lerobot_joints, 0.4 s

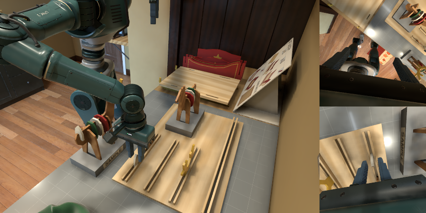R joints 85 100 -116 110 -100 60 -55, 273 -499 54, 0 1 -100, -93 38 0, 26. L joints 136 6 -100 106 -46 76 -91, 285 -51 374, 0 0 -100, 0 -100 0, 110. Torso joints 496. Base. Camera 373 -945 543, -5 83 -56, 100 8 2
{"right_j1.pos": 84.5, "right_j2.pos": 99.7, "right_j3.pos": -115.8, "right_j4.pos": 109.8, "right_j5.pos": -100.2, "right_j6.pos": 60.3, "right_j7.pos": -55.4, "right_grip.pos": 24, "left_j1.pos": 136.4, "left_j2.pos": 6.3, "left_j3.pos": -100.4, "left_j4.pos": 105.8, "left_j5.pos": -45.6, "left_j6.pos": 76.0, "left_j7.pos": -90.5, "left_grip.pos": 100, "t1.pos": 495.8, "forward.pos": 0.0, "left.pos": 0.0, "turn_left.pos": 0.0}

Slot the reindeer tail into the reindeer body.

{"right_j1.pos": 84.1, "right_j2.pos": 99.5, "right_j3.pos": -116.1, "right_j4.pos": 109.9, "right_j5.pos": -101.2, "right_j6.pos": 59.5, "right_j7.pos": -54.7, "right_grip.pos": 0, "left_j1.pos": 136.4, "left_j2.pos": 6.3, "left_j3.pos": -100.4, "left_j4.pos": 105.8, "left_j5.pos": -45.6, "left_j6.pos": 76.0, "left_j7.pos": -90.5, "left_grip.pos": 100, "t1.pos": 495.8, "forward.pos": -0.1, "left.pos": 0.1, "turn_left.pos": 0.0}
